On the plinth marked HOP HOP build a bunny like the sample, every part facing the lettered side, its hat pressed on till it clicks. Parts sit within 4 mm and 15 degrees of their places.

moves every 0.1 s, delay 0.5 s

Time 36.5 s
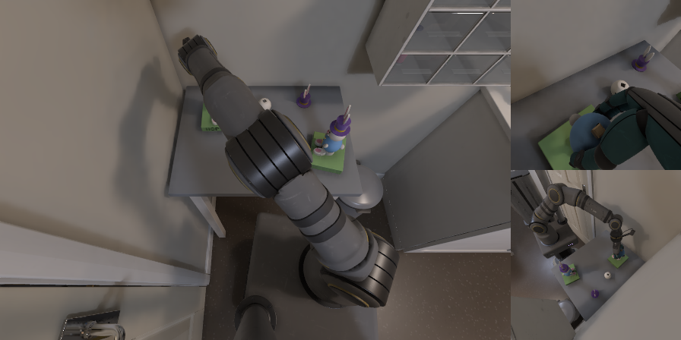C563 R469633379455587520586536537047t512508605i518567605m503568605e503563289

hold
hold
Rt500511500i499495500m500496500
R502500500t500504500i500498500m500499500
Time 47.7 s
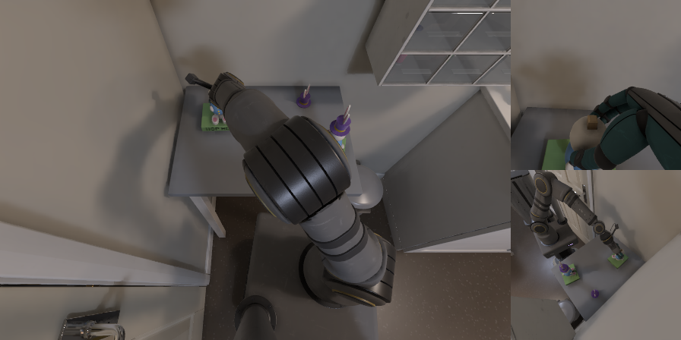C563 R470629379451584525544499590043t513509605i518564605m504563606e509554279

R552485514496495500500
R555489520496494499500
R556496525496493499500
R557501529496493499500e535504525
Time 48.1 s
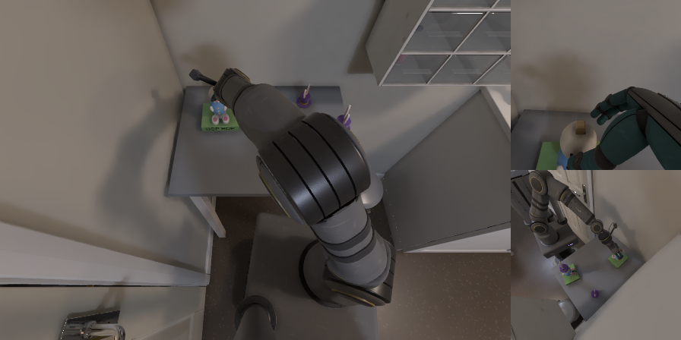C563 R474625378451583524544499590059t513502605i518573606m504573606e512551278

R558506529496493500500
R558510528496493500500
R560514523496493500500
R561516518497493499500
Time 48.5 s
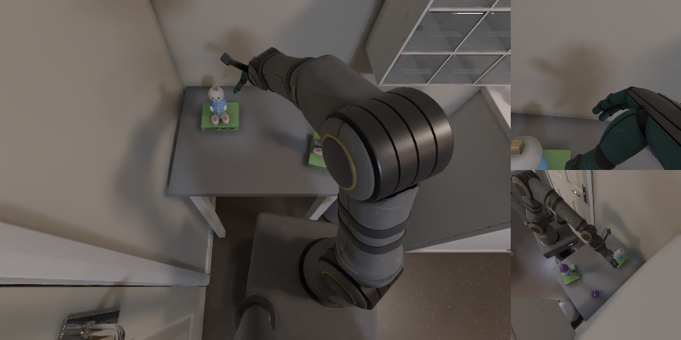C563 R491620383450585518538503592066t513500605i518578605m504578606e527547282

R562518512497494499500
R561519508498495499500
R559520504498496500500
R555522502498497500500
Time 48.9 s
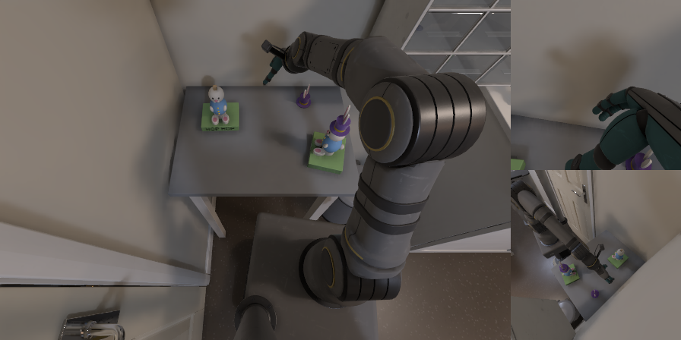C563 R511623393449586509530508595066t513500605i518578605m504578606e540549291

R544524500
R531526500499499499500
R516519500
hold
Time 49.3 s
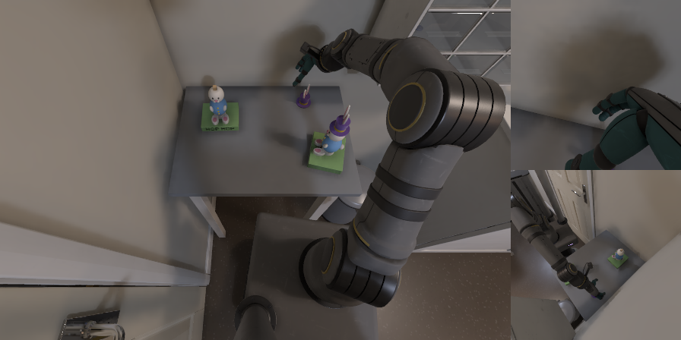C563 R532630397450587502523511597066t513500605i518578605m504578606e552554298

R501502500500500500500
hold
hold
hold
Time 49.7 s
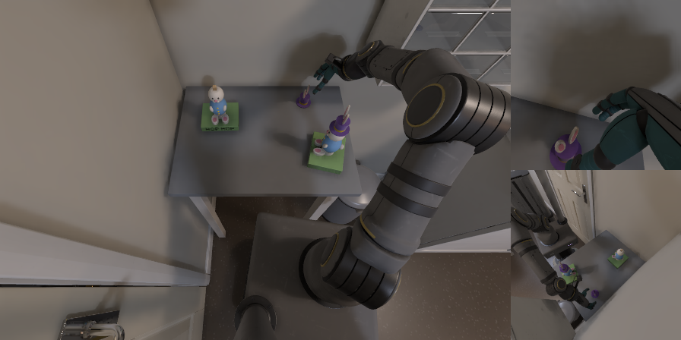C563 R547638398450587499521513597066t513500605i518578605m504578606e562560302

hold
hold
R500499500
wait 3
R495508499t500503500i500495500m500496500
R489517499t500509500i500490500m500490500
R484524499t500505500i499500500m500497500
R484524500500501500500t500504500i499498500m500499499
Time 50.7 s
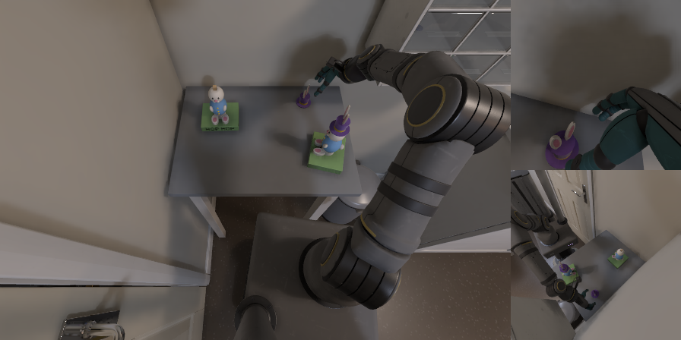C563 R548639398450587499521513597066t513500605i518578605m504578606e563561302

R487521500t500499500i500498500m500497500
R489518499t499503500m500495500
R492513499i500496500m500496500
R494509500
Rt500503500
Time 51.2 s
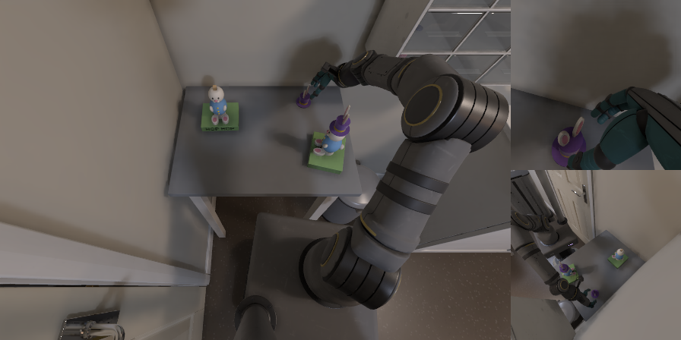C563 R545644397450587499521513597054t513506605i518572606m504572606e563562304

Rt500503500i500497500m500498500
R501500500t500500499i500499500m500499500
Rt500501500i500498500
Ri500501500m500501500
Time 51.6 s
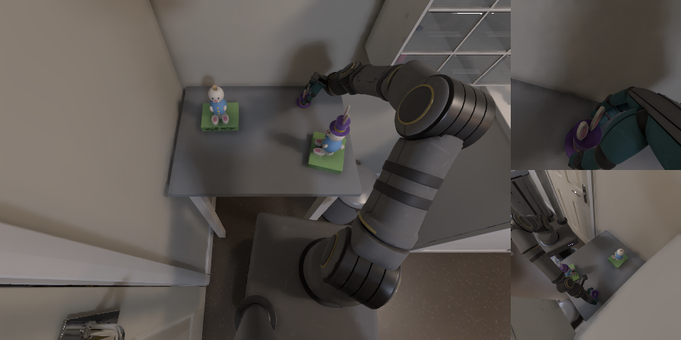C563 R540651397450587499521513597049t513507605i518570606m504569606e563565306

Rt500503500i500497500m500497500
Rt500505500i500495500m500495500
Rm500495500
Rt500505500i500494500m500495500
Rt500505500i500494500m500495500
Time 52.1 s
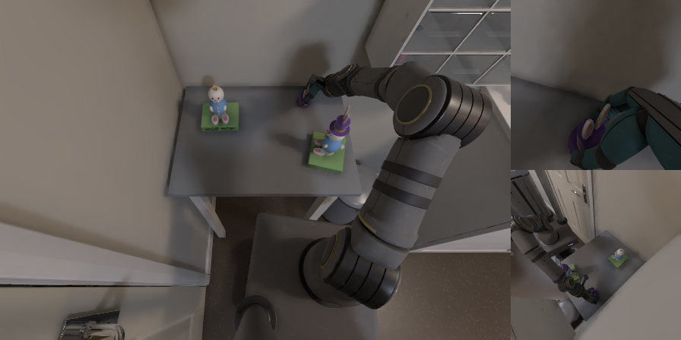C563 R539653397450587500521513597045t513510605i518567606m504568605e562565307

Ri500494500m500495500
Rt500505500i500494500m500495500
Rt500502500i500498500m500499500
Rt501510498i500494498m500498499
Rt501518495i500489496m500495498
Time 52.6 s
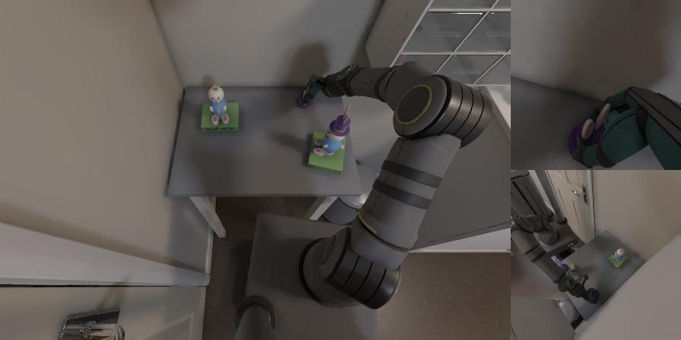C563 R540653397450587500521513597035t513515605i517562606m504562605e562565307

R499499500t502523493i500486495m500493497
R493492501500502501500
R484485502500504501500t502518495m500492498
R472476503500508500500t501514496i498490497m500493498
